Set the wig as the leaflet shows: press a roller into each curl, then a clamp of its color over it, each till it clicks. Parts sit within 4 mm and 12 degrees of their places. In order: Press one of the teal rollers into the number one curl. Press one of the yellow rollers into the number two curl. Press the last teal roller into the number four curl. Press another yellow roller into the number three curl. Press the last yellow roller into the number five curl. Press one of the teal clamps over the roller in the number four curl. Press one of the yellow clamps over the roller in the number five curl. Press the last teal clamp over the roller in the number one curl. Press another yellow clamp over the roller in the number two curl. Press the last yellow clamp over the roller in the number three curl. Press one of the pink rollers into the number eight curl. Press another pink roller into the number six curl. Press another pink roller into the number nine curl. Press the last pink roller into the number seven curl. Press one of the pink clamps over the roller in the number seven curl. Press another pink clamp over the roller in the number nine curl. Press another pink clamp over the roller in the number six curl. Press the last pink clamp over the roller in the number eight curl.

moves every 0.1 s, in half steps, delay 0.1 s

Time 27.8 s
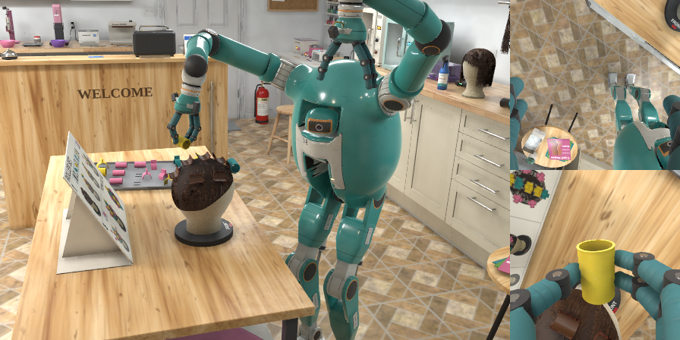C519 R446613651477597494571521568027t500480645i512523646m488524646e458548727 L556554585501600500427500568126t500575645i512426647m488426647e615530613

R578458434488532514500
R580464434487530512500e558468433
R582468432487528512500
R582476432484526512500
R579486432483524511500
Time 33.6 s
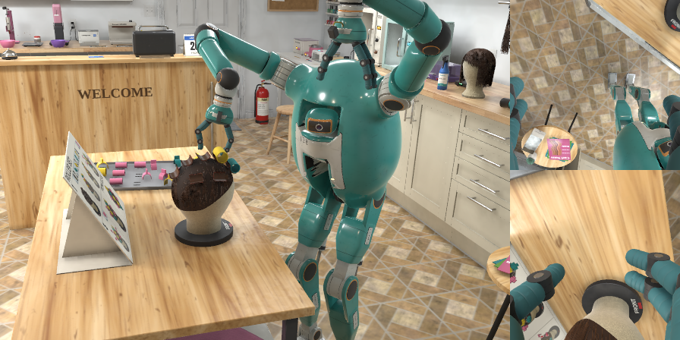C519 R463631678480598493598520497058t500462645i512537647m488537646e453548748 L556554585501600500427500568126t500575645i512426647m488426647e615530613

R467548594502516487500
R468548595502514487500
R468548595503514486500
R469548594505516487500
R469548594503516489500
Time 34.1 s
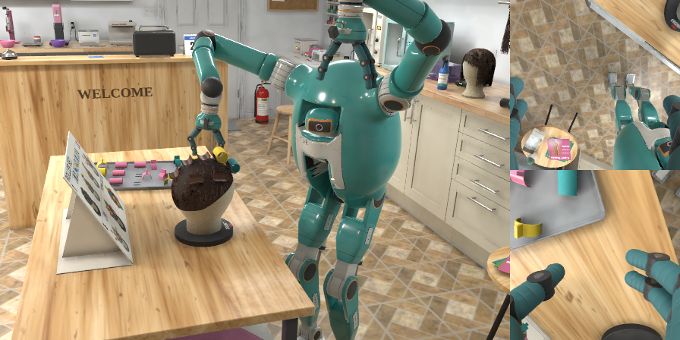C519 R454644704492600498598508483058t500462645i512537647m488537646e451556773 L556554585501600500427500568126t500575645i512426647m488426647e615530613

R470546588503514489500
R474544578503512489500
R481542562502510493500e514508539
R486538540502506496500
R491528522501504499500
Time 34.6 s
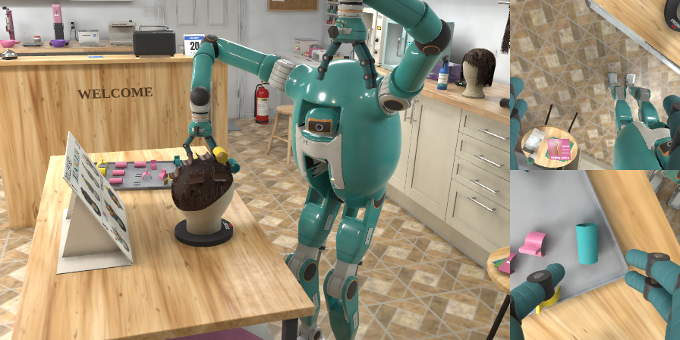C519 R448656722500600499596500473058t500462645i512537647m488537646e455560787 L556554585501600500427500568126t500575645i512426647m488426647e615530613

R497516511501502499500
R498506504
hold
hold
R497512497t500504500i500496500m500496500
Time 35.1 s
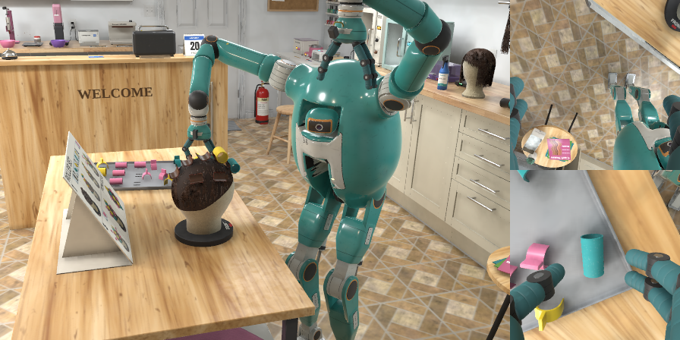C519 R448658724500600500596500472058t500462645i512537647m488537646e454561787 L556554585501600500427500568126t500575645i512426647m488426647e615530613

R496528496t500505500i500495500m500495500
R495538494500502500500t500505500i500495500m500495500
R496538496t500505500i500495500m500495500
R496534498t500505500i500495500m500495500
R497528500t500505500i500495500m500495500
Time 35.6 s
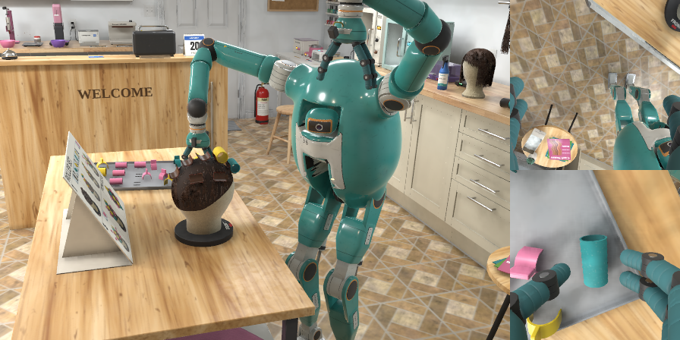C519 R446667723500600500596500471044t500469645i512530647m488530647e452564782 L556554585501600500427500568126t500575645i512426647m488426647e615530613

R500522500t500505500i500495500m500495500
R500518500t500505500i500495500m500495500
Rt500505500i500495500m500495500
Rt500505500i500495500m500495500
Rt500505500i500495500m500495500
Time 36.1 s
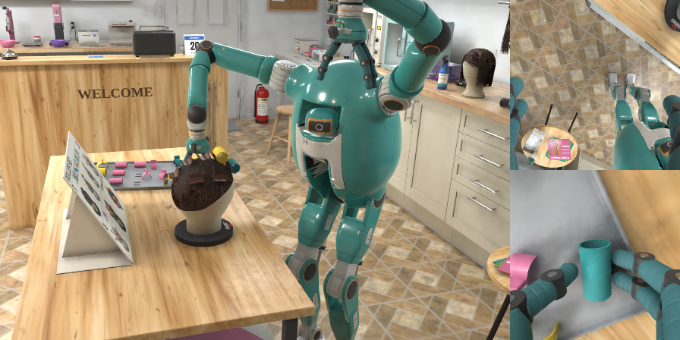C519 R446670723500600500596500471029t500477645i512523647m488523646e451565780 L556554585501600500427500568126t500575645i512426647m488426647e615530613

Rt500505500i500495500m500495500
R501498499t500499500i500498500m500499500
R500484500t500511496i500491497m500491497
R500464500t500524489i500482493m500483493
R499442499t500532483i500476489m500476489
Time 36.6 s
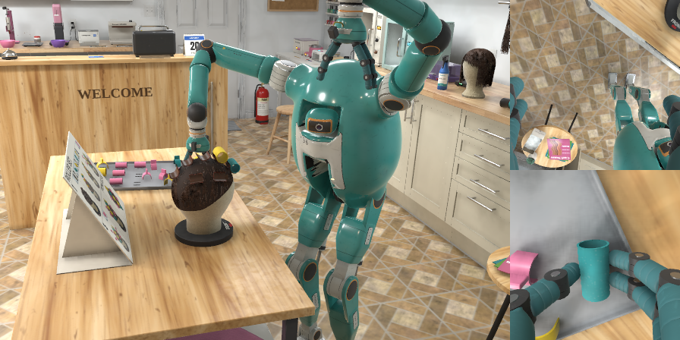C519 R446667723500600500596500471023t500480645i512520646m488520646e452564782 L555554585501600500427500568126t500575645i512426647m488426647e615530613

R497428497
R490412493500500494500i500475490m500476490
R485402487500498489500t500529485
R480398481499498487500i500475489e511478506
R477398478498498483500e507476499
